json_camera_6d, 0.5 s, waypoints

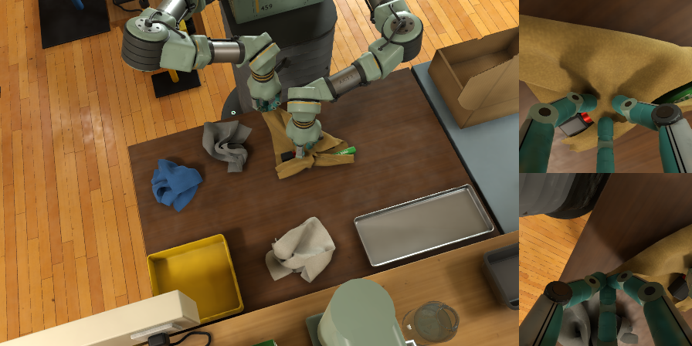R 21 -197 1267, 7 41 91, 27 87 -42, 0, tips 0 -7 147, 7 5 148, -3 5 147. L 127 -75 1253, 8 42 91, 97 -25 3, 20, tips 0 17 147, 17 -9 147, -15 -9 147. Base. Camera 1953, -7 -41 -91
{"right": {"position": [0.021, -0.197, 1.267], "rotation": [0.960, -0.275, 0.047, 0.269, 0.868, -0.419], "gripper": 0.000, "thumb": [0.000, -0.007, 0.147], "index": [0.007, 0.005, 0.148], "middle": [-0.003, 0.005, 0.147]}, "left": {"position": [0.127, -0.075, 1.253], "rotation": [-0.243, -0.873, 0.423, 0.967, -0.254, 0.031], "gripper": 0.020, "thumb": [0.000, 0.017, 0.147], "index": [0.017, -0.009, 0.147], "middle": [-0.015, -0.009, 0.147]}, "base": [0.000, 0.000, 0.000]}

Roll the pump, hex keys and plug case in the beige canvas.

{"right": {"position": [0.020, -0.197, 1.267], "rotation": [0.959, -0.278, 0.049, 0.273, 0.865, -0.422], "gripper": 0.032, "thumb": [0.000, 0.018, 0.131], "index": [-0.024, -0.013, 0.123], "middle": [0.023, -0.014, 0.122]}, "left": {"position": [0.133, -0.077, 1.255], "rotation": [-0.243, -0.873, 0.422, 0.967, -0.253, 0.032], "gripper": 0.000, "thumb": [0.000, 0.005, 0.147], "index": [0.009, -0.005, 0.147], "middle": [-0.006, -0.004, 0.147]}, "base": [0.001, 0.000, 0.001]}
